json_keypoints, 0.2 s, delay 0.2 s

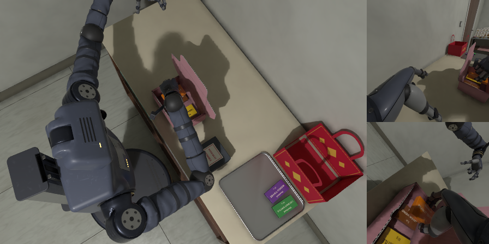R 410 216 890, 35 7 -93, -14 99 3, 47, tips 15 14 124, 24 76 125, 6 76 125, -10 43 56, -22 42 51. L 463 570 1029, -8 -59 -81, -91 37 -18, 96, tips 15 12 123, 23 -106 124, 6 -106 125, -10 -40 66, -21 -39 59. Base. Camera 235 -282 2054, 13 29 -95, 91 -41 0
{"right": {"points": [368.2, 206.9, 1002.2, 414.8, 182.8, 889.3, 405.4, 248.8, 891.0], "thumb": [14.9, 14.3, 124.3], "index": [23.8, 75.8, 125.3], "middle": [6.1, 76.1, 125.5], "ring": [-10.0, 42.7, 56.1], "little": [-21.8, 41.8, 50.8]}, "left": {"points": [472.9, 640.1, 1126.2, 410.4, 591.1, 1019.1, 516.3, 548.4, 1039.7], "thumb": [15.1, 12.3, 123.0], "index": [23.2, -105.5, 124.3], "middle": [6.1, -106.2, 125.3], "ring": [-9.7, -40.3, 65.8], "little": [-20.8, -39.4, 59.4]}, "base": [0.0, 0.0, 0.000]}

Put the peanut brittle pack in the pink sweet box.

{"right": {"points": [375.2, 207.2, 988.4, 420.8, 190.5, 875.6, 413.4, 242.1, 877.0], "thumb": [16.0, 36.4, 120.4], "index": [22.3, 66.2, 124.2], "middle": [5.5, 65.3, 123.0], "ring": [-10.1, 43.0, 56.0], "little": [-21.4, 41.8, 50.7]}, "left": {"points": [472.9, 640.1, 1126.1, 410.4, 591.1, 1019.1, 516.3, 548.4, 1039.6], "thumb": [15.0, 12.0, 123.1], "index": [23.1, -105.7, 124.2], "middle": [6.2, -106.2, 125.3], "ring": [-9.8, -40.4, 65.7], "little": [-20.6, -39.5, 59.5]}, "base": [0.1, 0.0, -0.001]}
